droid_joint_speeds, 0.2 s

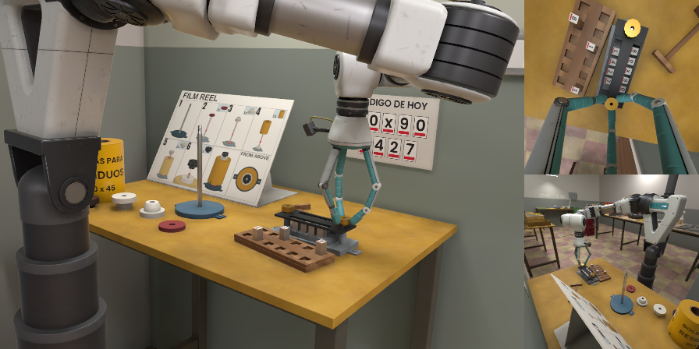R joints 67 59 -75 105 -103 87 -124, 468 -241 866, 0 1 -100, 98 -20 0, 21, tips 0 -16 199, 14 9 198, -16 10 199. Torso joints 378. Base. Camera -329 -737 1162, 73 65 -23, 67 -74 3

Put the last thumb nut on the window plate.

[-0.05, -0.01, 0.07, 0.01, -0.05, 0.03, 2.12, 0.97, 0.000, 0.000, 0.000, 0.000, 0.000, 0.000, 0.000, 0.000, 0.000, 0.002, 0.000, 0.000, 0.00]
